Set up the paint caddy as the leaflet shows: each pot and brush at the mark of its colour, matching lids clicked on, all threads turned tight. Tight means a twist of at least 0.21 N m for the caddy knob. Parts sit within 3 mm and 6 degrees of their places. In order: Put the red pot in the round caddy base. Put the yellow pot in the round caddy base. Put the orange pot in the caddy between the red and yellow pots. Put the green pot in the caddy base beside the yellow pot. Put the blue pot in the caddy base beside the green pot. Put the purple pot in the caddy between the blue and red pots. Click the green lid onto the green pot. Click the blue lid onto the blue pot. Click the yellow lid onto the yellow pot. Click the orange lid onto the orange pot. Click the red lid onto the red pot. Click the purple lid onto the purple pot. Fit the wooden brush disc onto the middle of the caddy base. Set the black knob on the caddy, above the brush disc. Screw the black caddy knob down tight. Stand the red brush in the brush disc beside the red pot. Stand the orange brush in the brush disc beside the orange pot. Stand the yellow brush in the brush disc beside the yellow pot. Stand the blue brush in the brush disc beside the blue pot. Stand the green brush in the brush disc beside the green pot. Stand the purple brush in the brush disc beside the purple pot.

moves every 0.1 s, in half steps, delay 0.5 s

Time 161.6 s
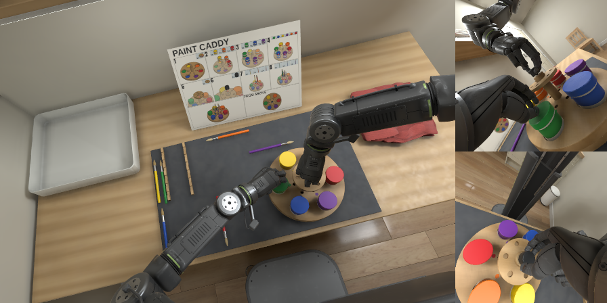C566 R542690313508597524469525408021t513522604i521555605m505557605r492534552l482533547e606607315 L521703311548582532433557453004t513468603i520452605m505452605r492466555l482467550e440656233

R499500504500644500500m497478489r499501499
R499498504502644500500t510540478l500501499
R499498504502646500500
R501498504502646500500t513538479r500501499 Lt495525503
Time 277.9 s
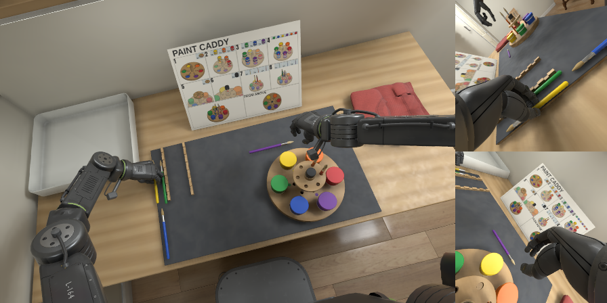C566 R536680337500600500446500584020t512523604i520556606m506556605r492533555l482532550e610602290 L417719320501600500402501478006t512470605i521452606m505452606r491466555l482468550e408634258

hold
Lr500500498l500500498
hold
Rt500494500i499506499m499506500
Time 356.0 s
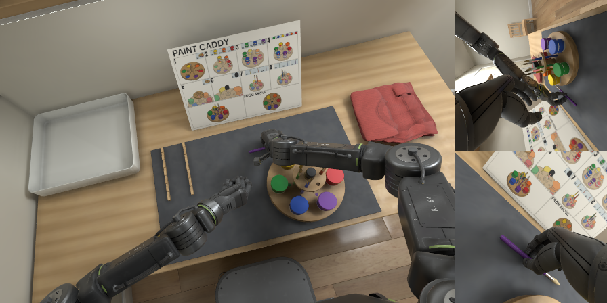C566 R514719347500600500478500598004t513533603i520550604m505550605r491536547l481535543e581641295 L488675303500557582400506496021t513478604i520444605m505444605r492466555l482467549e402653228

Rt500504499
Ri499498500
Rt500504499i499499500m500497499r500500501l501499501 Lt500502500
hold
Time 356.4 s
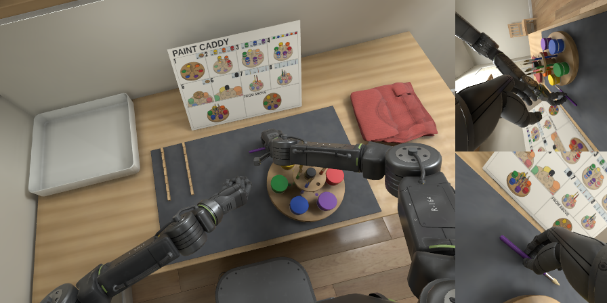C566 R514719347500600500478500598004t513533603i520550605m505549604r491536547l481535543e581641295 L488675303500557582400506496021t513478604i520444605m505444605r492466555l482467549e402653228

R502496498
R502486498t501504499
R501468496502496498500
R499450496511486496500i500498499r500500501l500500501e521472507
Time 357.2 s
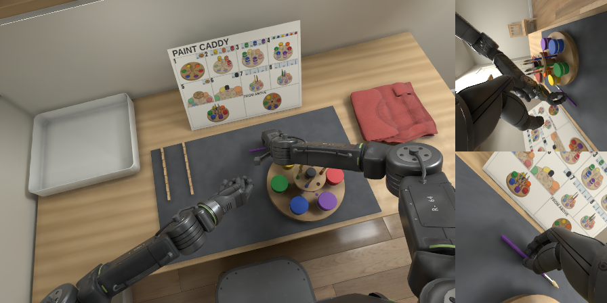C566 R515718347500600500478500598003t514533603i519550605m506548605r491536548l482534544e581641295 L488675303500557582400506496038t512486604i520436605m505435605r492466555l482467549e402653228

R496420462549436490500t500502501i500496500m500497501 L503492503494500499500
R495424456552434489500i500495500m500497500 L506482510486500497500
R497438458545440490500t500504498i500498499m500498499l501501500 L509474514480500498500
R498460471530462492500t500508497i499497498m499496498r500500498l501501498 L508480510484500498500
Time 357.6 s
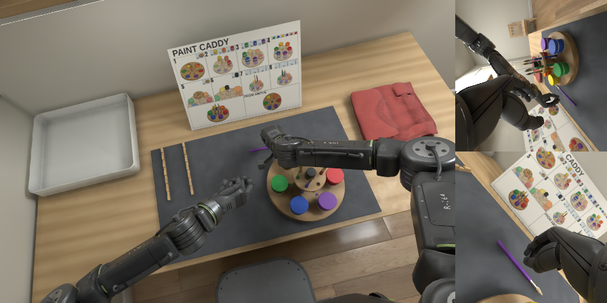C566 R514707346502599513462488592000t513535603i519548605m505546604r492535550l482534545e587636295 L488675303500557582400506496038t512486604i520436605m505435605r492466555l482467549e402653228

Rt500506498i499498499
R499494494504494499500m500497499r500500497l500500498
Rl500500498
Rr500501498
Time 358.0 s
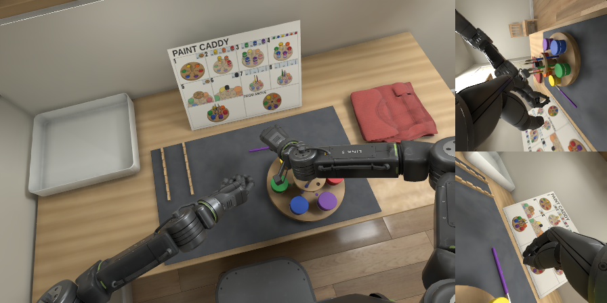C566 R514694341498591541431469566000t513535605i520544606m506543606r492534555l482532550e597631293 L489673304501561579400507496038t512486604i520435605m505435605r492466555l482467549e402652230

hold
R502504502498506502500t500503499i500499500m500499499r500501500
R501514506491512502500t500496500i500505500m500505500r500500502l500500501
R501526515483524504500t500489500i500510500m500510500r500499503l500500503
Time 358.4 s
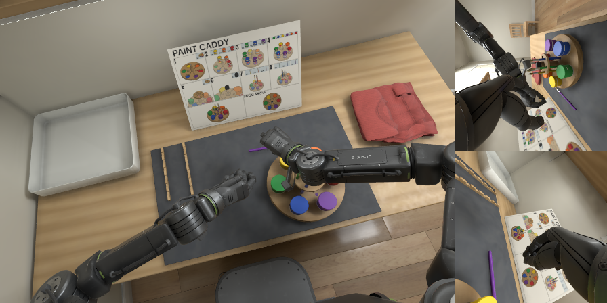C566 R513690338495587549423465554000t513536604i520544605m505543605r492534552l482533547e601629290 L490671305501565576400507495038t512486604i520435605m505435605r492466555l482467549e403650235

R500534520472538506500t500488500i500510500m500511500
R502542527463552510500r500500502l501499502
R502546529457560511500l500500501
R502548529454564512500i500501500r500500501l500500501e444516522
R503548525455562510500
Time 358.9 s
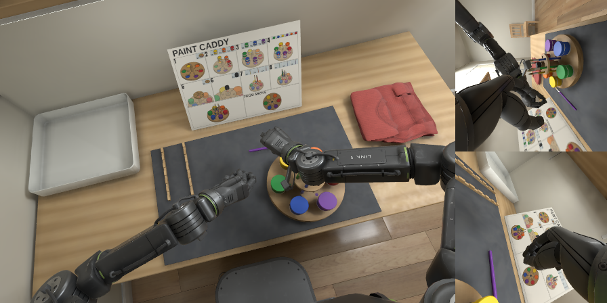C566 R514691339496588548425465556000t513536604i520545605m506544605r492534552l482533546e601630291 L490671305501565576400507495038t512486604i520435605m505435605r492466555l482467549e403650235

R502544521461554510500
R502544517468544507500
R502538511478532505500
R501532506
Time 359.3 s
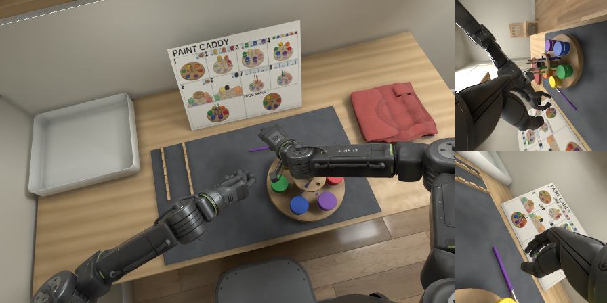C566 R514698343501595530445476580017t513524604i520554605m506555605r492534555l482533549e594633293 L490671305501565576400507495038t512486604i520435605m505435605r492466555l482467549e403650235

R502522500
R500512498
hold
hold
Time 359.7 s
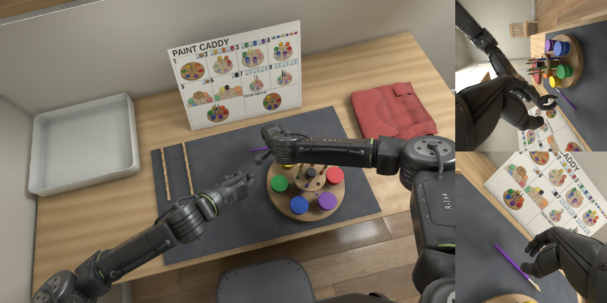C566 R515707347501600505476496597018t513524604i520555605m506555605r492534555l482533550e586636296 L490671305501565576400507495038t512486604i520435605m505435605r492466555l482467549e403650235

hold
R502508500
R502520500500502500500
R502528500
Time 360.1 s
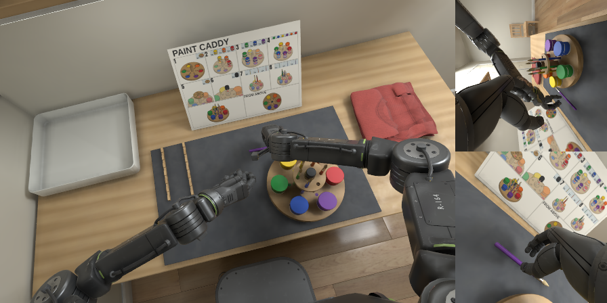C566 R515712347500600500483500599018t513524604i520555605m506555605r492534555l482533550e583638295 L490671305501565576400507495038t512486604i520435605m505435605r492466555l482467549e403650235

R502530498
R500528498
R500522498
R500514498
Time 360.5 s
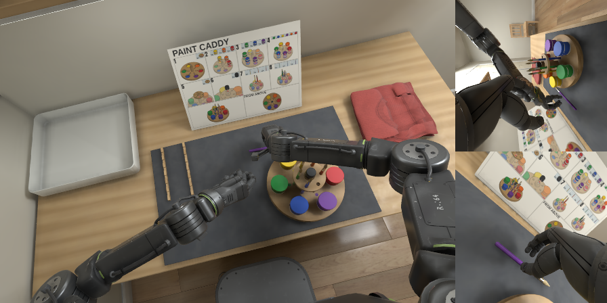C566 R515713347500600500483500599018t513524604i520555605m506555605r492534555l482533550e583638295 L490671305501565576400507495038t512486604i520435605m505435605r492466555l482467549e403650235

hold
hold
hold
Rt500505500i500495500m499495500
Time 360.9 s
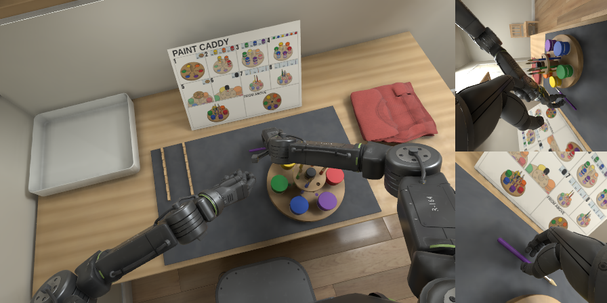C566 R515718348500600500484500599018t513524604i520555605m506555605r492534555l482533550e581641295 L490671305501565576400507495038t512486604i520435605m505435605r492466555l482467549e403650235

hold
Ri500494500m500495500
Rt500504500i500494500m500495500
Rt500504500i500494500m500495500
Rt500504500i500493500m500495500
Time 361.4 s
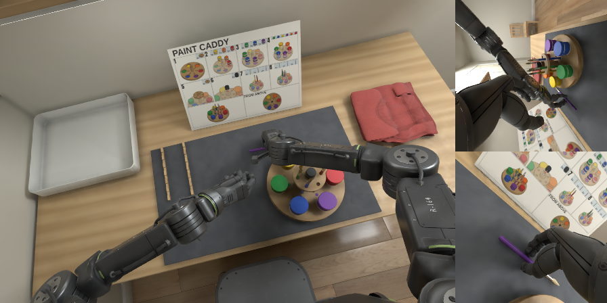C566 R515719347500600500484500599018t513524604i520555605m506555605r492534555l482533550e580642294 L490671305501565576400507495038t512486604i520435605m505435605r492466555l482467549e403650235

Rt500502499i499497499m500499499
Rt500507498i499497498m500498498r500501498l500500498
Rr500500497l501500498
Rt501508498i499496499m500496499
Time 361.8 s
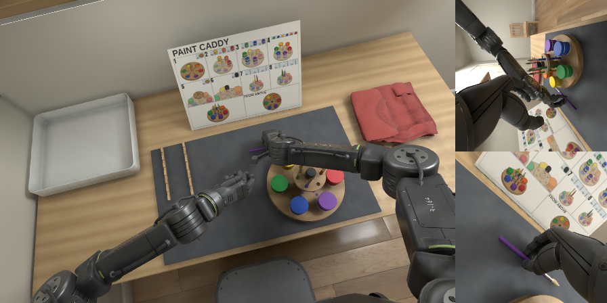C566 R515719348500600500484500599006t513529605i520548606m505548606r492534555l482533550e580642294 L490671305501565576400507495038t512486604i520435605m505435605r492466555l482467549e403650235

Ri499495499r500500498l501500498
hold
hold
Rr500501498l500501499
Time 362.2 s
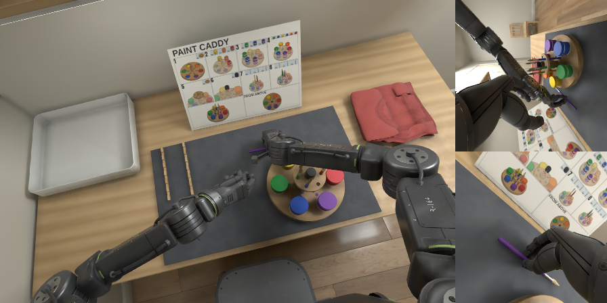C566 R515719348500600500484500599004t513530605i520547606m505547605r492534554l482533549e580642294 L490671305501565576400507495038t512486604i520435605m505435605r492466555l482467549e403650235

hold
R500492498 L503492503494500499500
R500480498e505486507 L506482510486500499500
R501462496506492499500e515478507 L511472517476498497500
R500450492513484497500 L512468519466498495500
R499440485522472495500 L516462522459498493500
R499434477528462492500 L517458524450498493500
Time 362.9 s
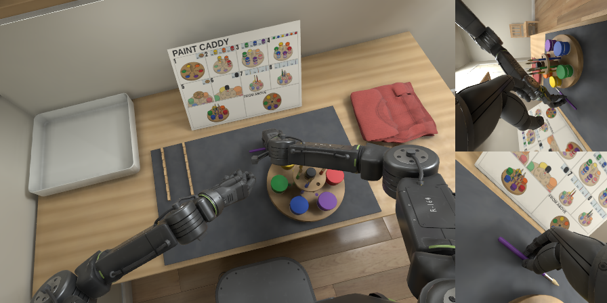C566 R515719347500600500484500599004t513530605i520546606m506547606r492535550l482534546e580642294 L490671305501565576400507495038t512486604i520435605m505435605r492466555l482467549e403650235

R497430469537452492500 L519454527444498492500
R496430462543444489500 L518452529441496491500
R495432456546440488500e556472486 L518452529439496490500
R496434454548436488500e555472483 L516454528437496490500
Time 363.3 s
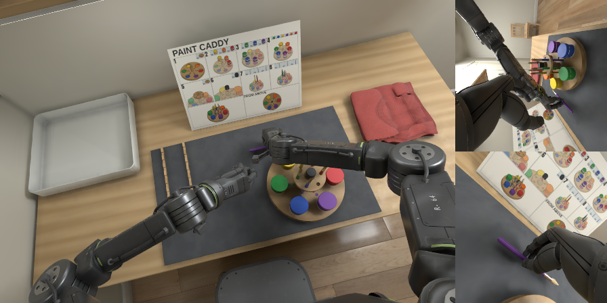C566 R515714347501600503480497598004t513530605i520546606m506547606r492535550l482534546e583639295 L491668307502574567401508494038t512486604i520435605m505435605r492466555l482467549e404647241

R496438452548436488500e554476479 L516454528437498488500
R496442452550436488500e552476477 L518454529439498489500e543450563
R497446450550436488500 L520456529443498489500e538436560
R497448450550434487500 L519460527446496492500e537430555
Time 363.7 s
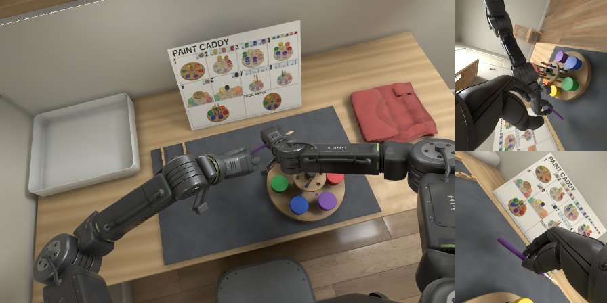C566 R514703344503597523456480587004t513530605i520546606m506547606r492535550l482534546e591635293 L494662311505591541401510489038t512486604i520435605m505435605r492466555l482467549e408639254

R497448448548434486500 L519466525455496492500e537442545
R497448450548434486500 L518472522461498493500e539452537
R497448448548434488500 L518480518468498495500e538464531
R495448448550434488500 L518488512476498497500e534476524
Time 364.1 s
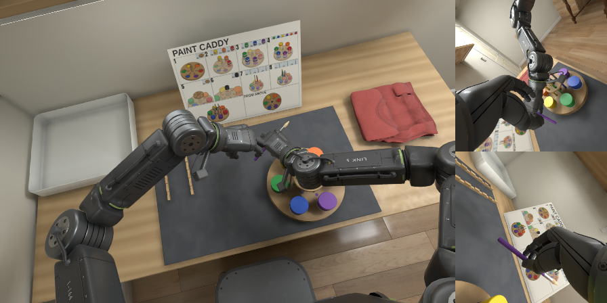C566 R513691337496587550426464557004t513530605i520546606m506547606r492535550l482534546e601630290 L497654315510599505402511484038t512486604i520435605m505435605r492466555l482467549e415633265

R496448446550434488500 L514500503486498497500e519484515
R495450441548436488500 L507508497e507492506
R497458442544444487500 L501508494e500494502
R496468444539452488500 Le498498500
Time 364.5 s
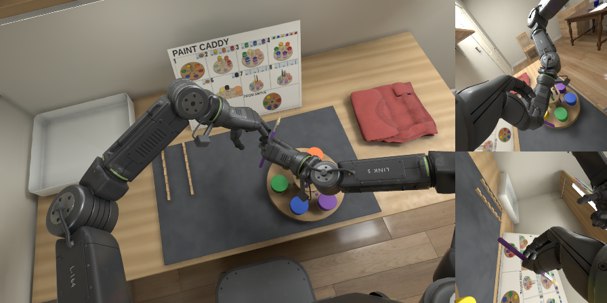C566 R512682329479570568409460513004t513530605i520546606m506547606r492535550l482534546e609626285 L501649319515596476403510479038t512486604i520435605m505435605r492466555l482467549e421622274

R494490452533458489500
R493512457526464492500
R494526470520472494500
R498528481511482494500
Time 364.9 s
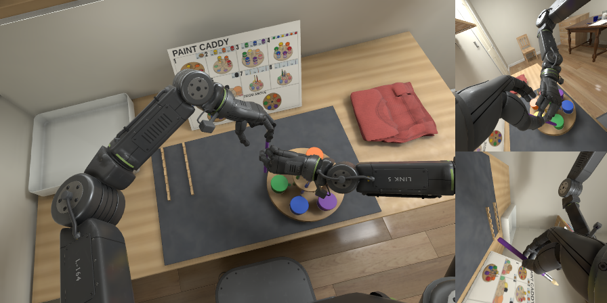C566 R511672321455551573411468467004t513530605i520546606m506547606r492535550l482534546e616624279 L504648320517592466403509477038t512486604i520435605m505435605r492466555l482467549e425619277

R498520489507490497500
hold
hold
hold
